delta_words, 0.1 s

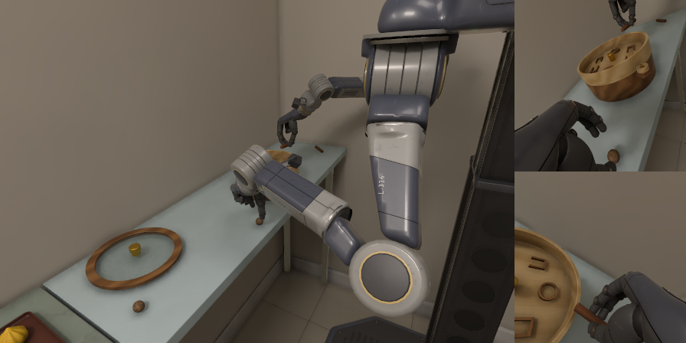R 95 325 1024, -5 100 2, -76 -5 64, 8, tips 15 33 125, 24 56 125, 6 56 125, -10 42 56, -22 42 51. L -18 395 673, 12 98 19, 32 14 -94, 42, tips 15 -18 124, 24 -75 125, 7 -76 125, -10 -40 66, -22 -39 59. Base. Camera 448, -2 39 92, 100 5 0

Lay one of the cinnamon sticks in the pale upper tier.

R left 7 up 5 near 33 ccw 8 close 8t502512497i499495498m500494498r500499501l501499501 L right 0 close 1t500500500i500500500m500500500r500500499l500500500 B500500500
